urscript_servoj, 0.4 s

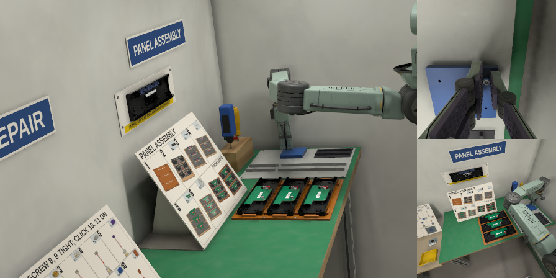R joints -21 98 92 91 82 87 103, 730 -232 30, 1 -1 -100, 13 -99 1, 8. Torso joints 600. Base. Camera -59 1842 694, 45 -85 -27, -89 -44 -13
servoj([-0.3716, 1.7131, 1.6033, 1.5954, 1.4318, 1.5204, 1.7949])
rq_move(238)
set_torso([0.600])
set_base([0.000, 0.000, 0.0000])

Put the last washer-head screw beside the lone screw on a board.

servoj([-0.4369, 1.7464, 1.5635, 1.6617, 1.3980, 1.5458, 1.7893])
rq_move(244)
set_base([0.000, 0.000, -0.0001])
